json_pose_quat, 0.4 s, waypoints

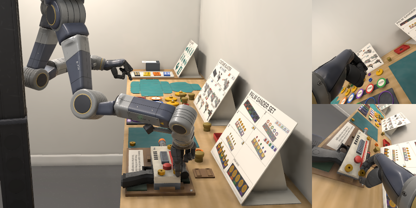R 395 -428 62, 0 0 -100, 40 92 0, 20, tips 14 28 124, 23 62 125, 6 62 125, -10 40 66, -21 39 59. L 412 273 219, 62 -16 -77, -74 20 -64, 0, tips 21 -44 80, 17 -48 125, 6 -44 74, -10 -40 66, -22 -39 59. Base. Camera -35 -1524 614, 30 92 -27, 95 -30 1
{"right": {"position": [0.395, -0.428, 0.062], "rotation": [0.001, -0.202, -0.979, 0.002], "gripper": 0.020, "thumb": [0.014, 0.028, 0.124], "index": [0.023, 0.062, 0.125], "middle": [0.006, 0.062, 0.125], "ring": [-0.010, 0.040, 0.066], "little": [-0.021, 0.039, 0.059]}, "left": {"position": [0.412, 0.273, 0.219], "rotation": [0.210, -0.571, 0.746, -0.271], "gripper": 0.000, "thumb": [0.021, -0.044, 0.080], "index": [0.017, -0.048, 0.125], "middle": [0.006, -0.044, 0.074], "ring": [-0.010, -0.040, 0.066], "little": [-0.022, -0.039, 0.059]}, "base": [0.000, 0.000, 0.000]}

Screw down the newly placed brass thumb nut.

{"right": {"position": [0.394, -0.426, 0.062], "rotation": [0.001, -0.634, -0.774, 0.000], "gripper": 0.002, "thumb": [0.017, 0.047, 0.119], "index": [0.022, 0.055, 0.123], "middle": [0.005, 0.055, 0.122], "ring": [-0.010, 0.040, 0.063], "little": [-0.020, 0.040, 0.056]}, "left": {"position": [0.410, 0.274, 0.220], "rotation": [0.211, -0.571, 0.746, -0.272], "thumb": [0.021, -0.044, 0.081], "index": [0.017, -0.048, 0.124], "middle": [0.006, -0.044, 0.075], "little": [-0.022, -0.039, 0.060]}}
